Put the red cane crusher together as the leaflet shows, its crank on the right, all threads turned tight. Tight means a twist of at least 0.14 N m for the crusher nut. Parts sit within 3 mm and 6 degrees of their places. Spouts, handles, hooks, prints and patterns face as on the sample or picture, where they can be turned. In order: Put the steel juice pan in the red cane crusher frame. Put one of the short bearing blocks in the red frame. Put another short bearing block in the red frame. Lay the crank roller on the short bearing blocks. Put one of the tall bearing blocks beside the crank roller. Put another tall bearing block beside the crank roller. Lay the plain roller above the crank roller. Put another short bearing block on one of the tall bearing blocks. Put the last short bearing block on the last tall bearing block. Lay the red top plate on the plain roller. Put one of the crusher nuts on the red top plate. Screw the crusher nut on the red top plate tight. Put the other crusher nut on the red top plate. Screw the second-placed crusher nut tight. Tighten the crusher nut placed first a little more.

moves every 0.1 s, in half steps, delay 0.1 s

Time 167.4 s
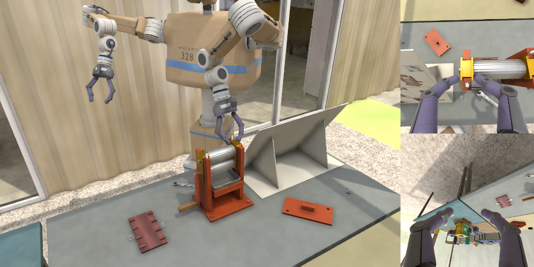C529 R386610537482585450597507477054t500465646i500535646e372537616 L522632479521587456411499454029t500523645i500477646e534530491

L506476494499496503500t500508501i500494500
L512462478500486507500t500513501i500487500
L519452460500476512500
L529448437502462518500t500507500e584464487
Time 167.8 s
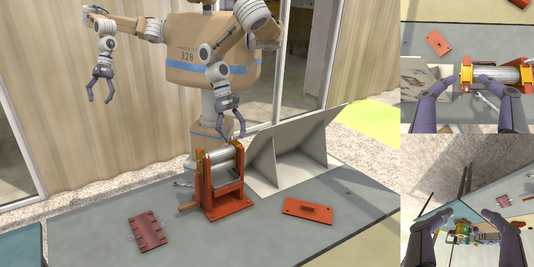C529 R386610537482585450597507477054t500465646i500535646e372537616 L524625475521588458416495446051t500534646i500467647e542524490

L539448419503450524500e600470487
L553460415501446528500
L566476416500442531500
L579498430499442532500
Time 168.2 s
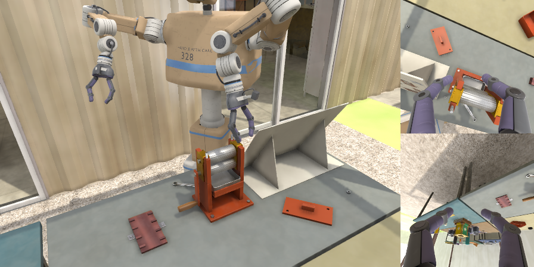C529 R386610537482585450597507477054t500465646i500535646e372537616 L533617458518593468444483419057t500537646i500464646e564521487

L590514437497442533500e622544487
L595528448497444533500e625566493
L597540456497442533500e624578502
L596554468497442533500e618586516
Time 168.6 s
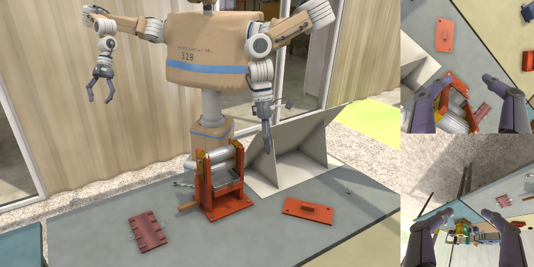C529 R387610537482585450597507477054t500465646i500535646e372537616 L552623446508596472488474404057t500537646i500464646e590533485

L596564480495442534500e613590530
L590570489495442534500e598586540
L585574496495442534500e587578549
L573582507497442533500
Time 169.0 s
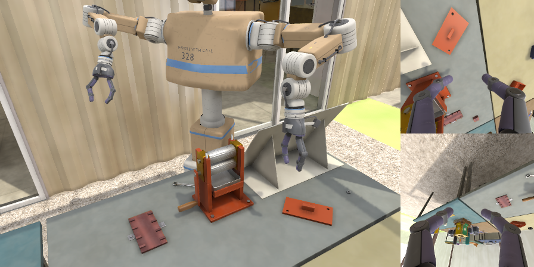C529 R387610537482585450597507477054t500465646i500535646e372538616 L571638442496596472535475410057t500537646i500464646e612551493

L561590514496442531500
L552598522496442531500
L543600527496442531500
L541598528497444533500
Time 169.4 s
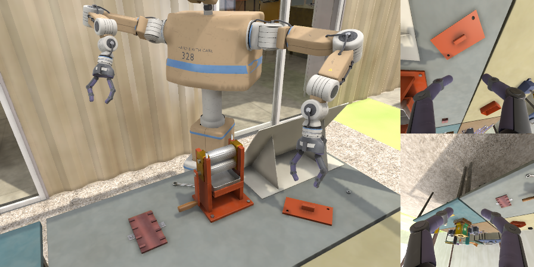C529 R387610537482585450597507477054t500465646i500535646e372537616 L582659446489594467573485434057t500537646i500464646e621560502

L536590527497450530500
L528570522499462524500
L516550518500474519500
L507526512499486510500
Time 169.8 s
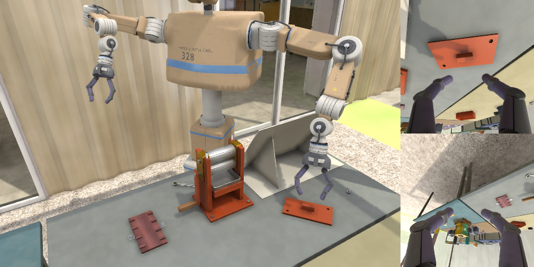C529 R387610537482585450597507477054t500465646i500535646e372537616 L589674449484591462591499458057t500537646i500464646e622565503

hold
hold
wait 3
L497498502
L494498501
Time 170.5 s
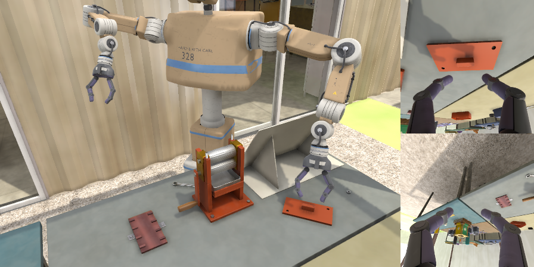C529 R387610537482585450597507477054t500465646i500535646e372537616 L589676450483591461592500460057t500537646i500464646e622566503

hold
hold
hold
L499516506t500499500i500502500e492516495
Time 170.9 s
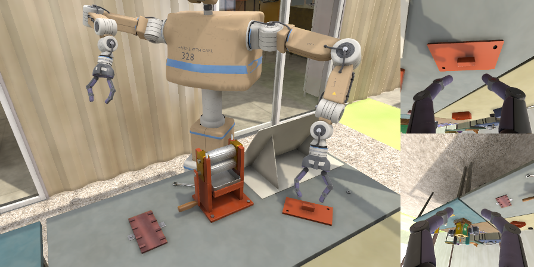C529 R387610537482585450597507477054t500465646i500535646e372537616 L589676450483591461592500460057t500537646i500464646e621566503

L498534508499500503500t500495499i500508499
L500546507t500497500i500504500
L499546503t500500501i500499500
L499536503t500502501
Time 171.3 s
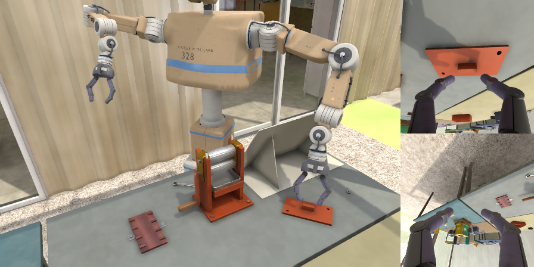C529 R387610537482585450597507477054t500465646i500535646e372537616 L588683450482590461592501460049t500534646i500469646e618572500

L499520503
L500506504
L499500503
hold
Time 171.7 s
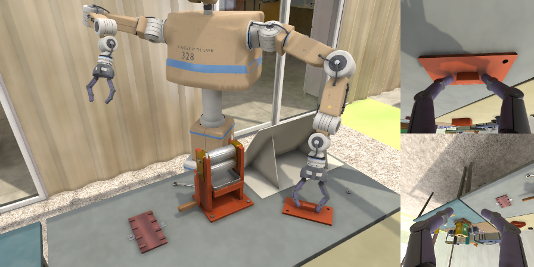C529 R387610537482585450597507477054t500465646i500535646e372537616 L588688451482590461592501460053t500535646i500466646e616574500

Lt500495500i500504501
hold
Lt500494500i500505500
Lt500494500i500506500
